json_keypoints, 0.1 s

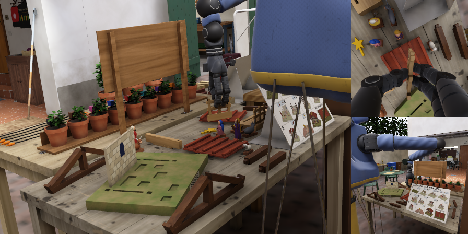R 569 -266 191, -4 2 -100, -86 51 4, 0, tips 0 -12 176, 15 10 177, -15 9 178. Base. Camera -316 941 554, 66 -71 -26, -75 -66 -9
{"arm": {"points": [573.7, -268.7, 311.1, 577.7, -271.6, 190.8, 560.5, -261.4, 191.6], "thumb": [0.0, -12.0, 175.7], "index": [15.2, 10.0, 177.2], "middle": [-15.2, 9.4, 177.7]}, "base": [0.0, 0.0, 0.000]}

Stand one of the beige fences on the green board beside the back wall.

{"arm": {"points": [572.1, -203.8, 305.0, 575.9, -206.0, 184.6, 559.5, -194.7, 185.6], "thumb": [0.0, 4.9, 167.6], "index": [15.2, -2.4, 171.9], "middle": [-15.2, -4.3, 172.1]}}
